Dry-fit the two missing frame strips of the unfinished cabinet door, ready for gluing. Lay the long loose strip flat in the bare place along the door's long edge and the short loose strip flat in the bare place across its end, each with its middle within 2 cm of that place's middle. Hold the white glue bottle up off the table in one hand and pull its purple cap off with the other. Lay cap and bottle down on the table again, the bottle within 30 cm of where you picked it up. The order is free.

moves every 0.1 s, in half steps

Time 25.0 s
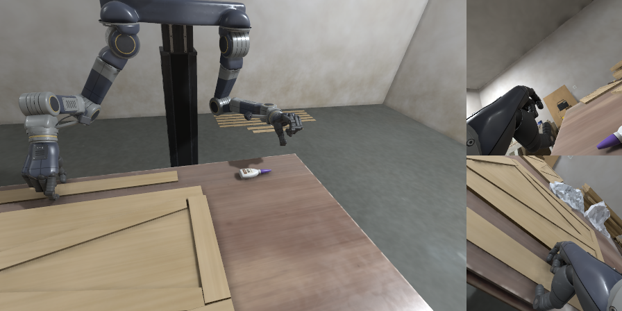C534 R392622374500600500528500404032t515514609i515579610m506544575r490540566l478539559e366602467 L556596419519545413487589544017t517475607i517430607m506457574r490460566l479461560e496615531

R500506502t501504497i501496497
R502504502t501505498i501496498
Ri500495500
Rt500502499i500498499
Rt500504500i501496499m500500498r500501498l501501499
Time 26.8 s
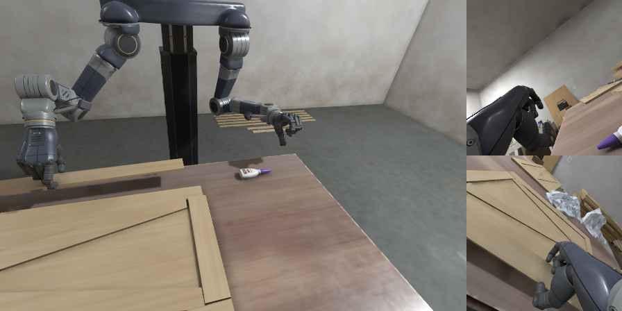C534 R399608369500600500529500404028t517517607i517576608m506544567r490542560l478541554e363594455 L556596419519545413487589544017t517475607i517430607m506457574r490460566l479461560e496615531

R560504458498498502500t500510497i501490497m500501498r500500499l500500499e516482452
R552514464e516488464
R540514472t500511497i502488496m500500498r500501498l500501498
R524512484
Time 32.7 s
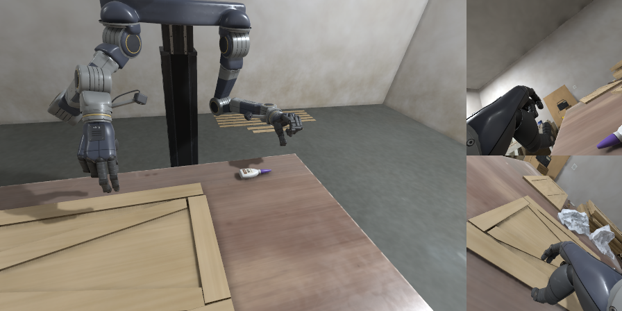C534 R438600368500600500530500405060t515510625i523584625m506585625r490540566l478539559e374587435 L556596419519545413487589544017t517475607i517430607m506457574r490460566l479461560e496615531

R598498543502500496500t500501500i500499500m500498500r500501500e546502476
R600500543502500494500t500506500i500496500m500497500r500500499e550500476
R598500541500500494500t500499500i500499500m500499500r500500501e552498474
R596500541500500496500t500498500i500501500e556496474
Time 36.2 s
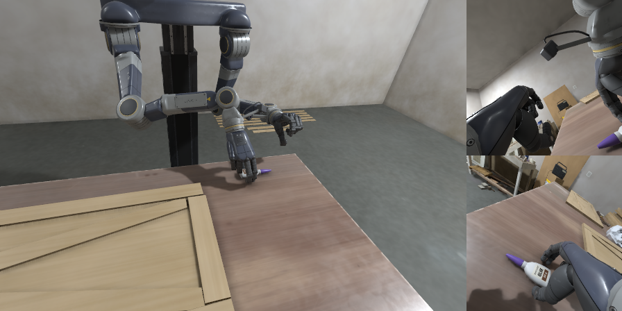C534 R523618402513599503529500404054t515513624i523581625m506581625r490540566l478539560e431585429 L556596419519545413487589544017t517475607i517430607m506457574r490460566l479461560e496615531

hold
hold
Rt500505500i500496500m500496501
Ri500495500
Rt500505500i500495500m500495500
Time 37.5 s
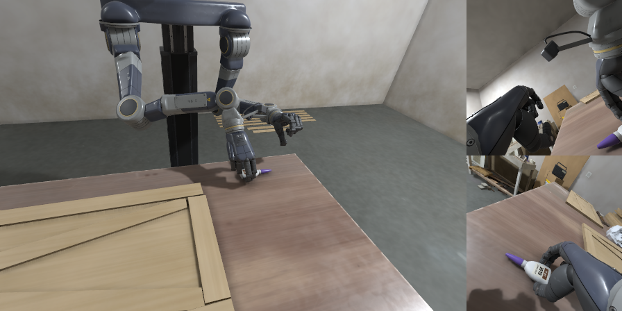C534 R523618402513599503529499404035t515521624i524571625m507571625r490540566l479539559e431585429 L556596419519545413487589544017t517475607i517430607m506457574r490460566l479461560e496615531

Rt504543483i498478494m499482493
Rm499481493r500500497l501500497
Rr500500497l501500497
Ri497478493r500500497
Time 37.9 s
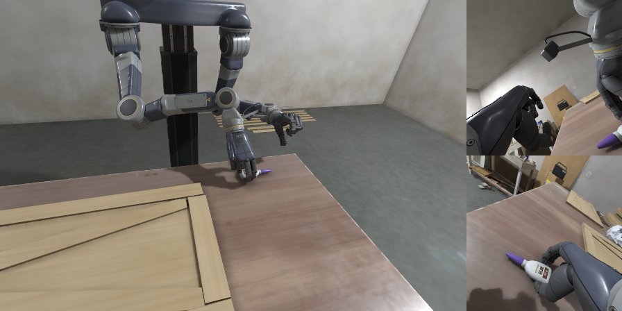C534 R523618402513599503529499404034t515523624i524571625m506571625r490540561l480539555e431585429 L556596419519545413487589544017t517475607i517430607m506457574r490460566l479461560e496615531

Rr500500497l500500498
hold
Rr500501497l500501498
R498494502 L494500500
R498484502 L486502498
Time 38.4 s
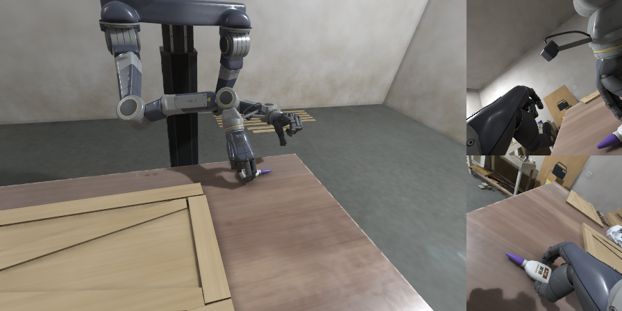C534 R523618402513599503529499404034t515523624i524571625m506571625r491540558l479540553e431585429 L556596419519545413487589544017t517475607i517430607m506457574r490460566l479461560e496615531

R500466500r499501499l500501499 L478504494
R500450500e508474486 L470504492500502498500
R498440502e510470484 L466504490
R498438502r500501499l500501499e510472486 L468504490
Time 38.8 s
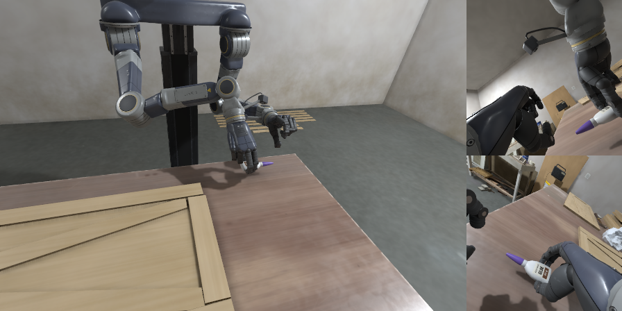C534 R523608402513599503529499404034t515523624i524571625m506571625r490541557l479541552e432580427 L550597417518545413488589544017t517475607i517430607m506457574r490460566l479461560e496614534

R500452502 L476504494
R498470500 L484502496
R498486502
L496500500
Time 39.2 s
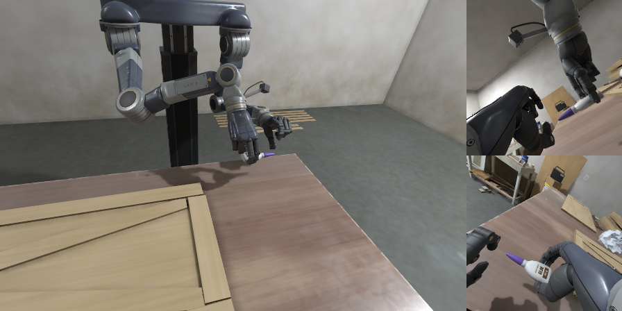C534 R523601402513599503529500404034t515523624i524571625m506571625r490542556l478542551e434577425 L547598415518545413488589544017t517475607i517430607m506457574r490460566l479461560e496614535

hold
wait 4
L496498502
hold
hold
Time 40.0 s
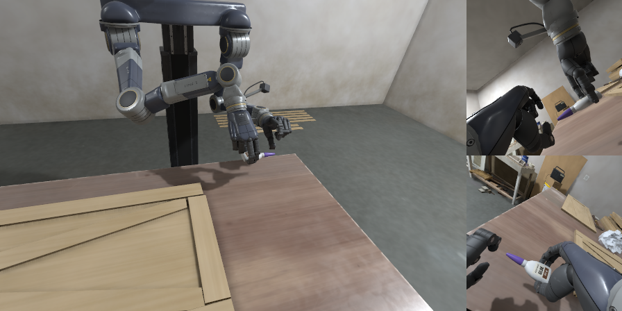C534 R523601402513599503529500404034t515523624i524571625m506571625r490542556l478542551e434577425 L547598415518545413488589544017t517475607i517430607m506457574r490460566l479461560e495614535

hold
L490502494
L478506484
L466512474500500502500
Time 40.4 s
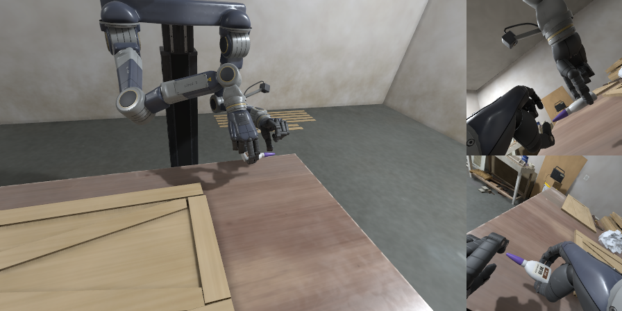C534 R523601402513599503529500404034t515523624i524571625m506571625r490542556l478542551e434577425 L543599413518545413487589544017t517475607i517430607m506457574r490460566l479461560e496614535

L460514468500498502500
L470514470
L482512474
L490508482
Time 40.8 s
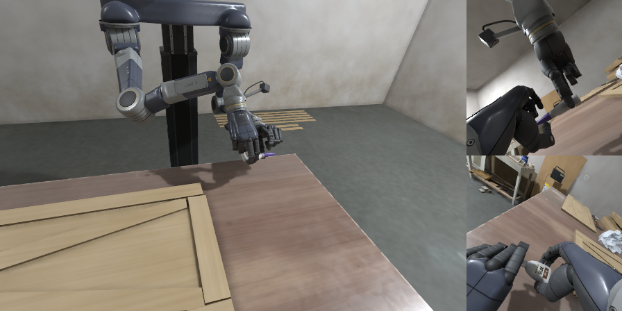C534 R523601402513599503529500404034t515523624i524571625m506571625r490542556l478542551e434577425 L538602407518546413486589544017t517475607i517430607m506457574r490460566l479461560e497615533

L496504488
L498502494
hold
hold
Lt500495500i500504501
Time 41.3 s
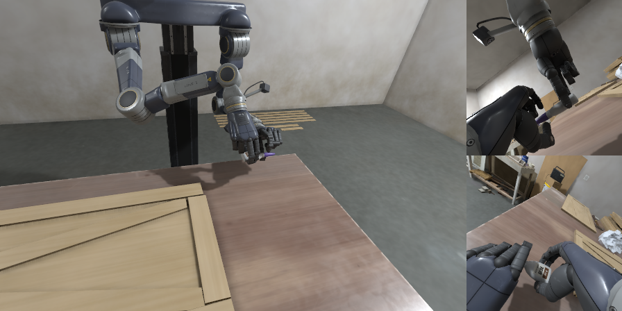C534 R523601402513599503529500404034t515523624i524571625m506571625r490542556l478542551e434577425 L538603405518546413486589544017t517475607i517430607m506457574r490460566l479461560e498615532

hold
Li501505500
Li501506500
hold
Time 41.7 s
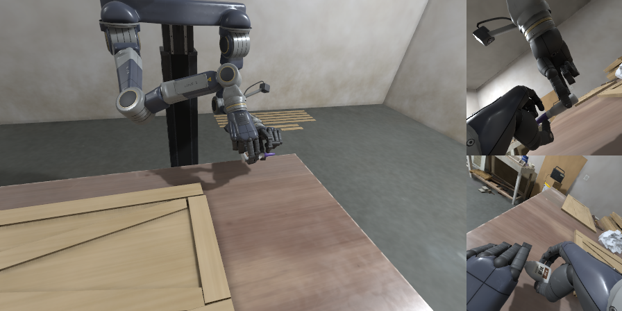C534 R523601402513599503529500404034t515523624i524571625m506571625r490542556l478542551e434577425 L538603405518546413486589544009t517470607i518436608m506457574r490460566l479461560e498615532

Lt500498500i500505500
Lt500497500i500506500
Li501506500
Rt505540484i497477492r500501499 Lt501502499i501506499
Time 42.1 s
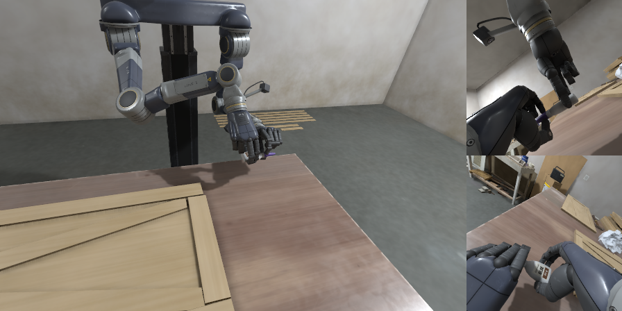C534 R523601402513599503529499404034t515523624i524571625m506571625r490542556l478542551e434577425 L538603405518546413486589544004t517468607i518443609m506457574r490460566l479461560e498615532

Lt501497497i501504497l500500499
Lm500500499r500500498
Lt500495498m500500498l500500498
Lt500497499i500504499r500499498
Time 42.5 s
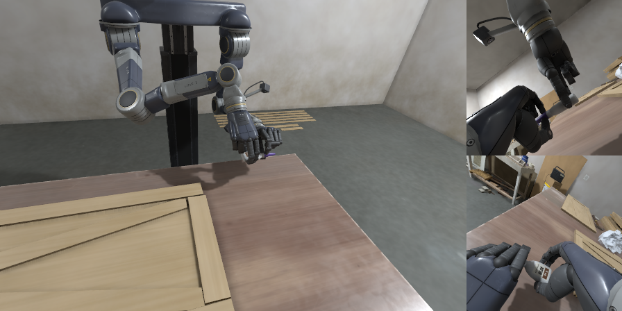C534 R523601402513599503529500404034t515522624i523571625m506571625r490543556l478542551e434577425 L538603405518546413486589544002t518467606i519443608m506457573r490460565l479461559e498615532

Lt500497499m500500498r500499498
Lt500496498i501506497l501500499
R498498502 Lt501494497i502508496m500500498
L500498502
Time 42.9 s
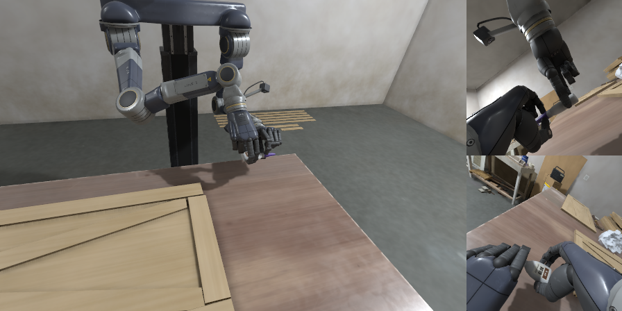C534 R523601402513599503529500404034t515522624i523571625m506571625r490543556l478542551e434577425 L538603405518546413486589544001t517466606i519444608m506457571r490459563l479461557e498615532

L500498502498500502500
L502498502t500492496i501509495r500500498l500499499
L504500504500500500500
L506500504t500491495i501510494m500500499l500500499
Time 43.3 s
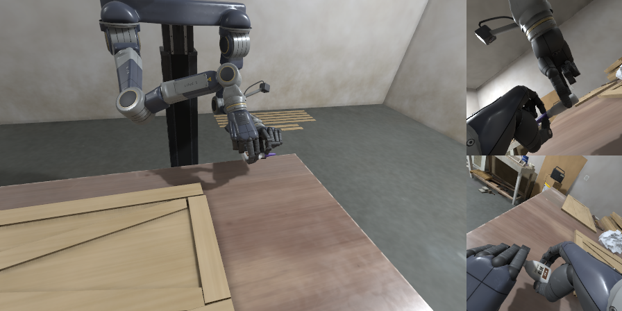C534 R523601403513599503529500404034t516522624i523571625m506570625r490543556l478542551e434577425 L538603405518545413486589543001t518466606i519444608m506457570r490459562l479460556e498615532

Rt502540484m500482493 L506498504
R496498498500502500500 L508498504t501490495i502511493l500500499
L508498504
L512500504t501489494i503512493m500499499r500499499
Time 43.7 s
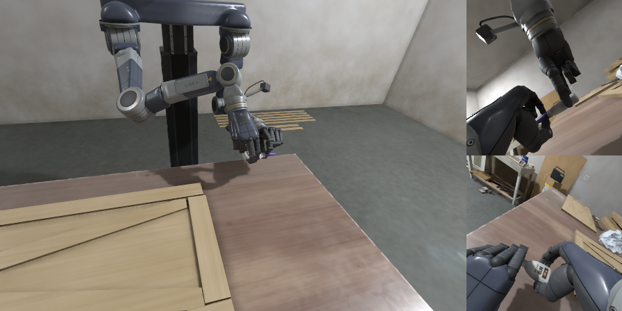C534 R523601403513599504529500404034t516522624i523571625m507570625r490543556l478542551e434577425 L539603405518545413486589543001t519466607i519444608m506457569r490459561l478460555e498615531

L516500506
L522500508t500487493i503513492m500500499l500500499
R492500498 L530500510
L542500514t499486492i503513491m500500499r500500499
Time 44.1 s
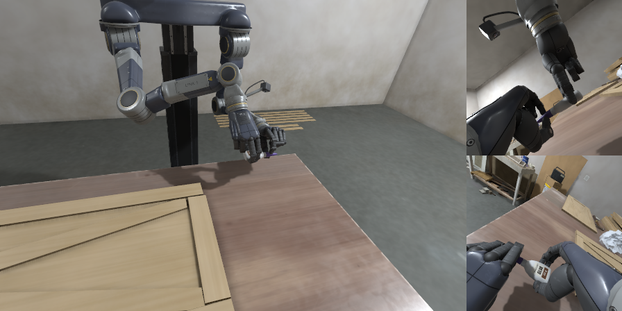C534 R524601403514599504529499404034t517522624i523571625m507570625r490543556l478542551e434577426 L543603406517545412487589543000t520466606i519446608m506456567r490458560l478460554e498615531

L550500516
L550500516
L528498510t499486493i503514491r500500499l501499499
L514498506
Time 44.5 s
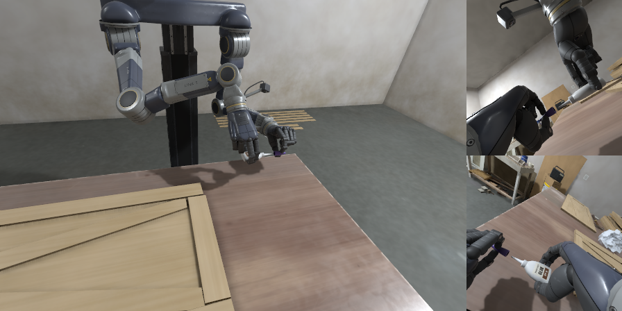C534 R523601402513599503529500404034t515522624i523570625m507571625r490543556l478542551e434577425 L552603409518545413486589543000t519464606i519446608m506456567r490458559l479459554e499616529

Lt499486492i503515489m500500499
hold
Lt500485491i504516487r500499499
Rt503537486i498479494m499484494 L496498500502500500500
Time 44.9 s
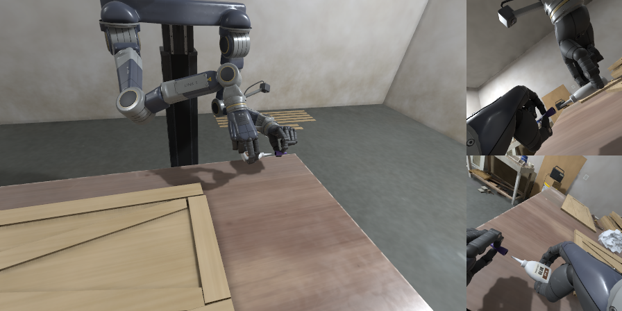C534 R523601402513599503529500404034t515522624i523570625m507571625r490543556l478542551e434577425 L552603409518546413486589544000t519464606i519446608m506456566r490458559l479459553e499616528

R498502500t502532489i499482495m499486495 L498502496508500502500t500484490i504517486m500499498r499499498l500500499
R498506500t501529491i499484495m499488495 L500504494514502506500t500486492i504516488l500500498
R498510502t501526493i499485496m500489496 L502506492520502508500t499488493i503514489m500499498
R498512502t502524493i498486496 L504508490524502508500t499489494i503513490r500500499l500499499
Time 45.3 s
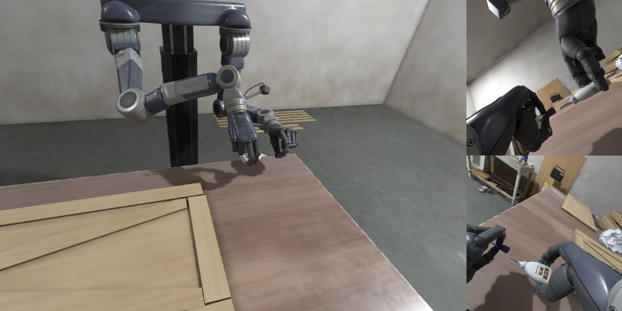C534 R523603402513599503529500404034t513521624i524570625m507571625r490543556l478542551e434578426 L552605407515557419483582554000t519464606i519446608m506455564r490457557l478459551e500616527

R498512502t503523494i498488497m500490497 L504510488526502510500t499490495i503512491m500500499
R498514500t503522495 L506512488532502512500t499491495
R498516500m499491497 L506514486536502512500r500499499
R498516502t504521495 L508514486536500512500
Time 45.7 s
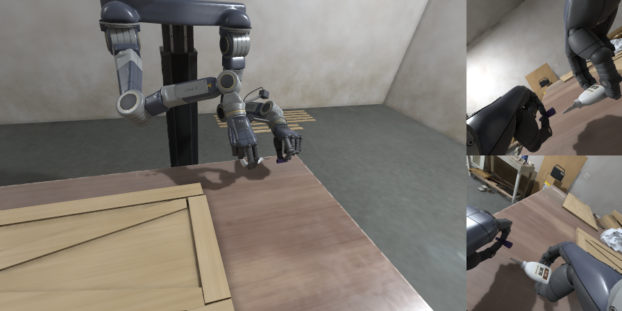C534 R523606402513599504529500404035t513521624i524570625m507571625r490543556l478542551e433580426 L553608405508573432478568570000t518464606i519446608m506455563r490457556l478458551e506617518

R498516502i499489497m499492498 L506514486534500512500t499491496i503511492
R498516502 L506514484534502514500t499492496
R498516502 L506514484536502514500
R498516502 L506514484536502512500
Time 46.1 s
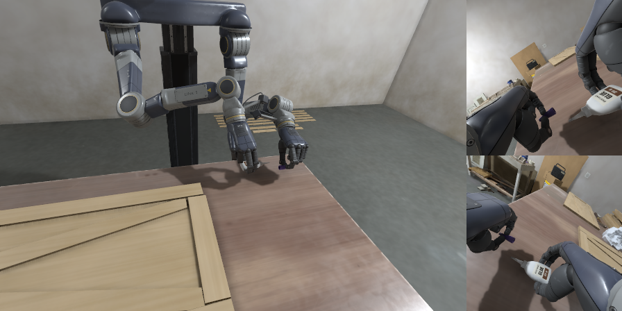C534 R523610402513599504529500404035t514521624i524570625m506571625r490543556l478542551e432581427 L555613402498590457472540587000t518464606i519446608m506455563r490457556l478458551e514616505

R498516500 L506514484534502512500
R498516500 L506514484534502512500
R498516502 L506514484534502512500
R498516502 L506516484534502512500
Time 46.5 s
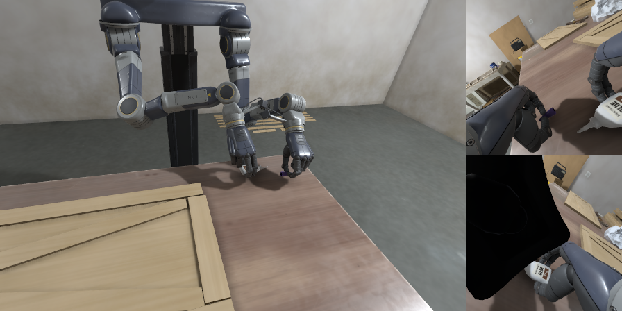C534 R523614402513599504529500404035t514521624i524570625m506571625r490543556l478542551e432583428 L556617399488598483471513595000t518465606i519446608m506455563r490457556l478458551e523612492

R498516502 L504516486528502510500
R498514502 L502516492518502506500
R498512502e496500498 L500516498510502502500
R498510502 L498514500
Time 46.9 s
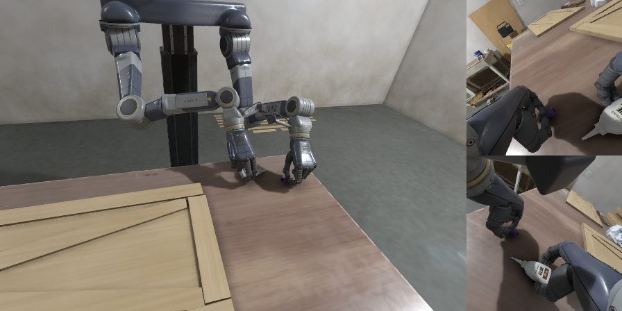C534 R523618402513599503529500404035t514521624i524570625m506571625r490543556l478542551e431584429 L557621397483599496472500596000t518465606i519446608m506455563r490457556l478458551e527608485

R498504500 L498508500500500500500
R498502502
hold
hold
R496498502t502512498i499493499m500495499 L498496502t500495498i502506496
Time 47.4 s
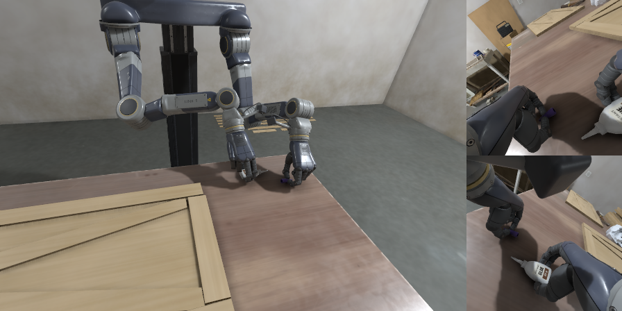C534 R523618402513599503529499404035t514521624i524570625m506571625r490543556l478542551e431584429 L557622397483598495472500596000t518465606i519446608m506455563r490457556l478458551e527608485

R496496502t500502500i500499500m500499500 L498494502t500499499i500501499
Rt500499500i500501500m500501500 Lt500501500i500499500
R500494500t500498500i500502500m500503500 L498494500t500503500i499497500
Rt500497500i500504500m500504500 L498494500t500504500i499496500
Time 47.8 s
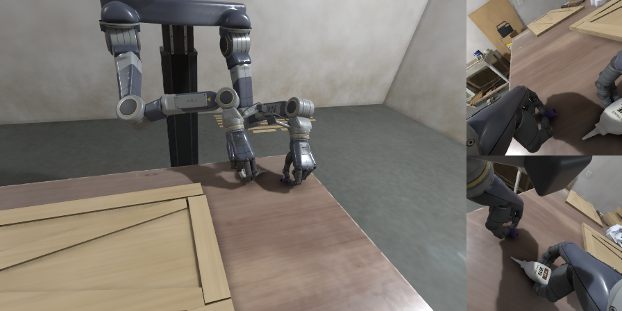C534 R523618402513599503529500404039t514519625i524572625m506573625r490543556l478542551e431584429 L557621397483598495472500596001t518466606i519445608m506455563r490457556l478458551e527608485

R498492502t500494500i500506500m500506500r500499502l500499501 L498492502t500506500i499492500m500501502r500501501l500501501
R498480502t500492500i500509500m500508500 L498482502t499510500i498487500m500501505r500500503l500500503
R496468502t500498500i500503500m500503500r500499505l501498505 L498468502t500502500i499495500m500502507r500501504l500501504
R492452504t501493500i500509500m500508500r500499504l500499504 L502450506t499507500i499491499m500501507r500504505l501503504
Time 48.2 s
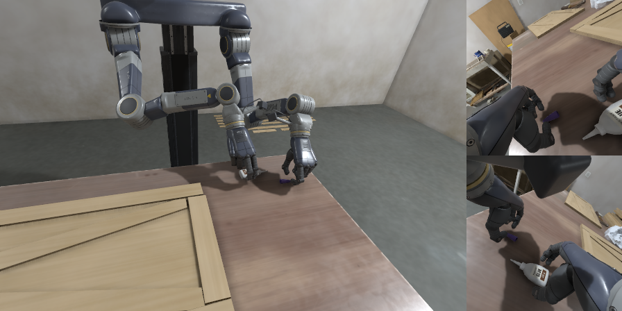C534 R523614402513599503529500404053t514512625i524580625m506580625r490541558l478540553e431583428 L557618397483598495472500596015t517475606i517434608m506457568r490457559l478459554e528607483

R486436506t501486500i500515500m500515500r500499507l501498504 L508436512t498513504i498485503m500500506r500502505l501503504
R476428510t501478499i500523500m500523500l501498503e494474482 L514426520t498517512i498479515r500501505l501501503
R466424512t500481498i500518499m500519500r500500504l501499503 L518424528t499520517i499476517l500500503
R462432512 L520432530t499525511i500480510r500500502
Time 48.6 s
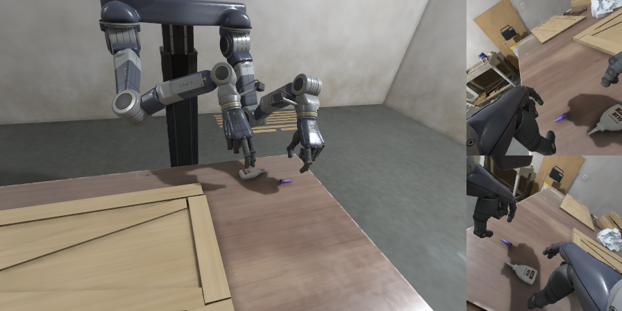C534 R518599404513599503528499404096t515491624i524603625m506603626r490540565l479538558e430578425 L560602401484599495472500596045t515492619i515409623m506457574r490460565l478461558e532602479

R466446514 L518446528t501519504i501488502
R478464508l500501501 L512462520t500510500i500493499
R488478506 L506478510t500504500i500496499l501500500
L502490506
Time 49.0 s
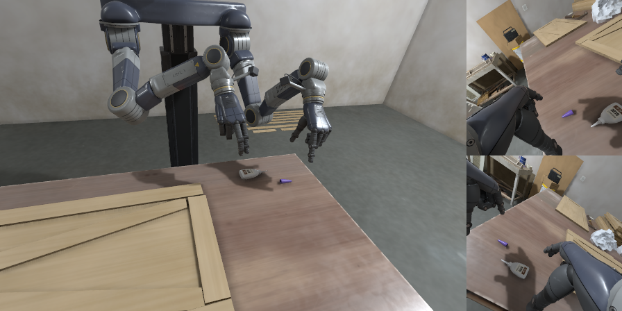C534 R513590406513599503529499404096t515487623i524606624m506606626r490541566l479539559e429576423 L563594406483598495472500596070t515512623i515396624m506457574r490460566l478461559e536599476

R496496500 L500496502
hold
hold
R498500502
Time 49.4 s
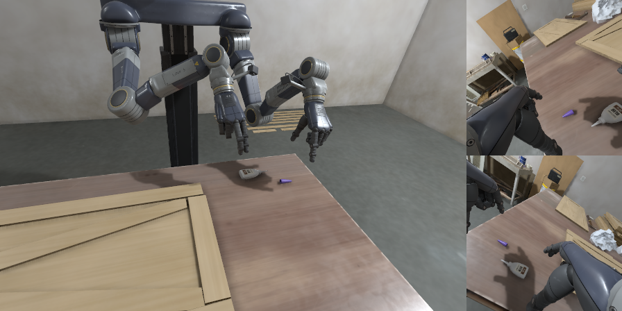C534 R513590406513599503529500404096t515487623i524606624m506606626r490541566l479539559e429576423 L564593406483598495472500596072t515512623i515394624m506457574r490460566l479461559e536599476

hold
hold
hold
hold
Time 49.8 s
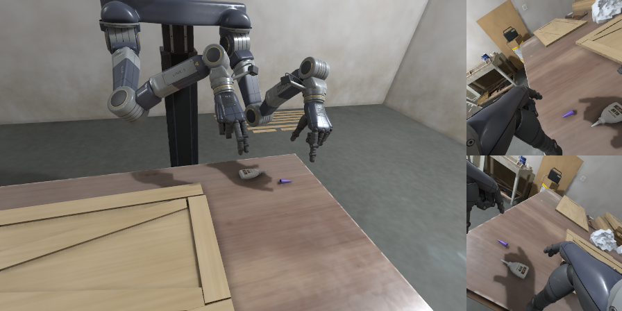C534 R513590406513599503529500404096t515487623i524606624m506606626r490541566l479539559e429576423 L564593406483598495472500596072t515512623i515394624m506457574r490460566l479461559e536599476

hold
hold
hold
hold
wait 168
done
